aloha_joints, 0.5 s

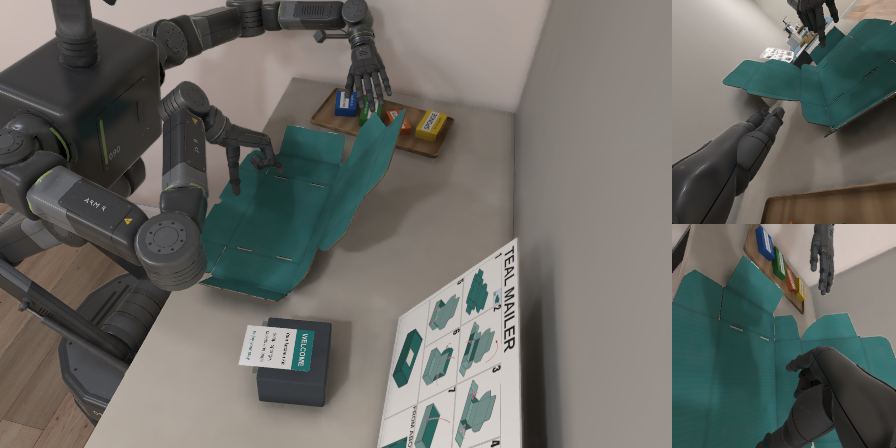R joints 92 11 -78 131 48 -97 44, 367 63 909, 35 -19 -92, 52 86 2, 66, tips 15 -8 124, 15 102 125, 6 44 75, -10 40 66, -22 39 59. L joints 37 78 -17 85 128 -71 -79, 490 429 901, 32 -22 -92, -30 90 -32, 28, tips 55 -104 74, 27 -143 97, 4 -150 106, -18 -145 98, -40 -123 85. Torso joints 189. Base. Camera 785 -727 1674, -21 67 -71, 94 33 4
[0.645, 1.363, -0.302, 1.491, 2.236, -1.239, -1.385, 0.29, 0.055, -0.104, 0.074, 0.027, -0.143, 0.097, 0.004, -0.150, 0.106, -0.018, -0.145, 0.098, -0.040, -0.123, 0.085, 1.610, 0.194, -1.357, 2.280, 0.833, -1.699, 0.774, 0.69, 0.015, -0.008, 0.124, 0.015, 0.102, 0.125, 0.006, 0.044, 0.075, -0.010, 0.040, 0.066, -0.022, 0.039, 0.059, 0.189, 0.000, 0.000, 0.000]

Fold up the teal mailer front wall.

[0.656, 1.352, -0.307, 1.480, 2.227, -1.247, -1.384, 0.28, 0.055, -0.104, 0.075, 0.026, -0.143, 0.097, 0.004, -0.153, 0.102, -0.018, -0.145, 0.098, -0.040, -0.123, 0.085, 1.608, 0.194, -1.359, 2.272, 0.832, -1.693, 0.768, 0.69, 0.016, -0.009, 0.125, 0.015, 0.102, 0.125, 0.006, 0.044, 0.075, -0.010, 0.040, 0.066, -0.021, 0.039, 0.059, 0.189, -0.095, -0.021, -0.106]
